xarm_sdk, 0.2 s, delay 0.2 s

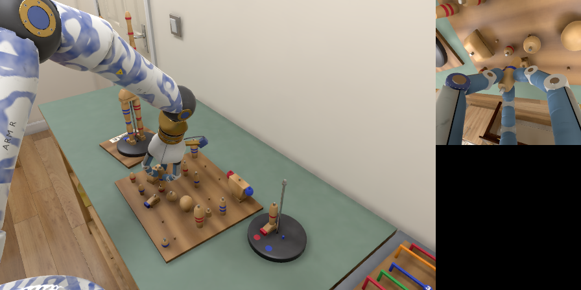R 457 328 100, -8 36 -93, -72 -67 -19, 15, tips 0 -16 145, 13 8 145, -13 7 145. Base. Camera 204 -283 624, 48 67 -56, 81 -59 -1
arm.set_servo_cartesian([456.8, 328.1, 100.0, -168.2, 18.3, -43.2])
arm.set_gripper_position(87)
arm.move_thumb(0.0, -15.7, 144.9)
arm.move_index(13.4, 8.0, 144.9)
arm.move_middle(-12.6, 7.5, 145.2)
base.move(0.0, 0.0, 0.0)

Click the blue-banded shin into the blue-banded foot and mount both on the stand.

arm.set_servo_cartesian([428.6, 325.0, 98.6, -169.2, 17.6, -42.6])
arm.set_gripper_position(0)
arm.move_thumb(0.0, 4.9, 132.6)
arm.move_index(-13.4, -7.4, 125.5)
arm.move_middle(14.5, -8.4, 125.2)
base.move(-0.2, -0.1, 0.0)
